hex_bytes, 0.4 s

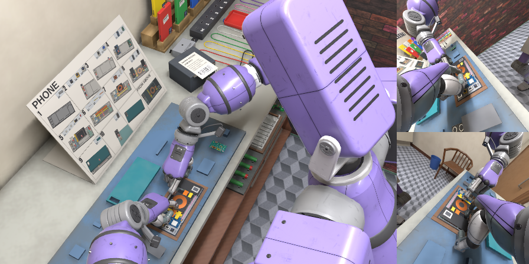R -50 1041 651, -1 100 -2, -46 -2 -89, 23, tips 16 20 106, 16 74 107, 7 44 74, -10 40 66. L -103 1028 519, 0 100 0, -46 1 -89, 0, tips 33 -78 94, 29 -110 121, 5 -40 64, -10 -38 59. Base. Camera 1057, 0 78 63, 100 0 0

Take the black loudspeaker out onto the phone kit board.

80C804803800800800D8380F83D7F880C7A47FD800800800800800800800800800800800800FFF800800800800800800800800800800800800800800800
